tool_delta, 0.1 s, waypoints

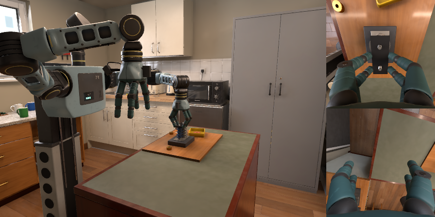R -86 109 612, 0 100 0, 27 0 96, 112, tips 19 -66 131, 19 66 131, -19 66 131, -19 -66 131. L 88 277 1077, 0 100 0, 87 0 -49, 31, tips 19 22 130, 19 -25 131, -19 -24 131, -19 23 131. Base. Camera 1253, 0 18 98, 100 1 0

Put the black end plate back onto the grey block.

R501500500500500500500 L495499461500500501509t500504500i500495500m500495500r500504500 B500500500
